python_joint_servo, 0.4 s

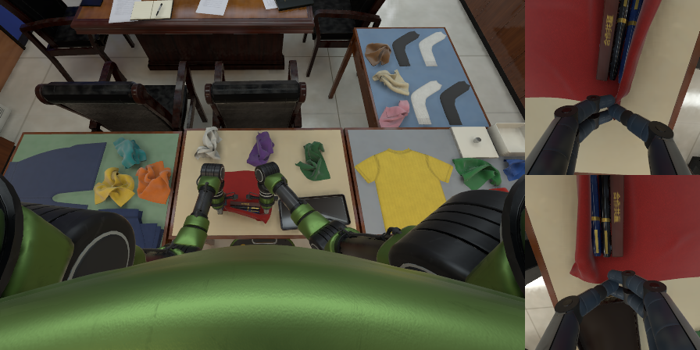R joints -34 2 72 22 -107 34, 316 -16 841, 0 1 -100, 100 0 0, 0, tips 0 0 141, 12 2 144, -12 3 144. L joints -6 -8 82 5 -114 7, 316 186 840, 0 0 -100, -100 0 0, 0, tips 0 3 140, 12 -6 144, -12 -5 144. Torso joints 828. Base. Head 0 69. Camera 89 1 1808, 36 0 -93, 0 -100 0
right.servo_j([-0.587, 0.029, 1.257, 0.385, -1.870, 0.586])
right.gripper.move(0.000)
right.move_thumb(0.000, 0.000, 0.141)
right.move_index(0.012, 0.002, 0.144)
right.move_middle(-0.012, 0.003, 0.144)
left.servo_j([-0.111, -0.131, 1.425, 0.084, -1.988, 0.119])
left.gripper.move(0.000)
left.move_thumb(0.000, 0.003, 0.140)
left.move_index(0.012, -0.006, 0.144)
left.move_middle(-0.012, -0.005, 0.144)
torso.move(0.828)
base.move(0.000, 0.000, 0.000)
head.move(0.000, 1.198)

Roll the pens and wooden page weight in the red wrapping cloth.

right.servo_j([-0.585, 0.036, 1.249, 0.382, -1.870, 0.585])
right.move_thumb(0.000, -0.002, 0.144)
right.move_index(0.012, 0.001, 0.146)
right.move_middle(-0.012, 0.001, 0.146)
left.servo_j([-0.109, -0.125, 1.420, 0.082, -1.988, 0.118])
left.move_thumb(0.000, -0.015, 0.129)
left.move_index(0.012, 0.011, 0.135)
left.move_middle(-0.012, 0.011, 0.136)
